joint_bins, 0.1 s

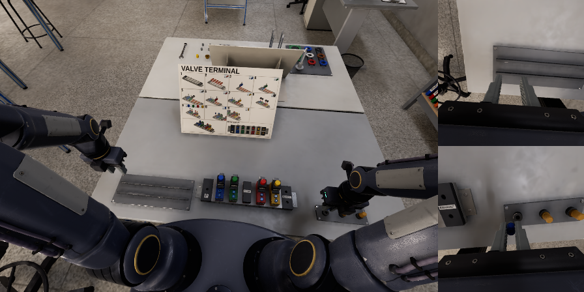R joints 21 16 -13 135 -37 23 0, 264 -347 70, -1 0 -100, -1 -100 0, 13. L joints -3 10 -37 123 -18 39 -21, 302 383 134, -1 0 -100, -1 -100 0, 32. Torso joints 556. Base. Head 6 57. Camera 41 6 737, 55 5 -84, 10 -100 0

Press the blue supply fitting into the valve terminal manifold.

107 127 130 134 124 132 155 0 128 128 128 128 128 128 128 74 128 128 128 128 128 128
